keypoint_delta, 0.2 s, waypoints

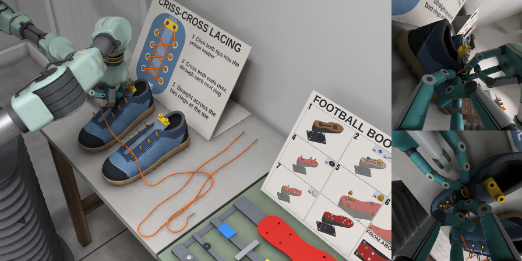R -243 893 1048, -16 99 6, 93 17 -34, 14, tips 0 24 111, 9 5 146, -9 5 147. L -250 908 1100, 75 17 -64, 24 -97 2, 16, tips 0 -29 102, 9 -6 147, -8 -5 148. Base. Camera 1000, 0 70 72, 100 0 0

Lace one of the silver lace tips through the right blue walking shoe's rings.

R501503501495499501503500498t500500501i506501504m500500500 L502501498501496501499505501t500501498i502501500m497498499 B500500500
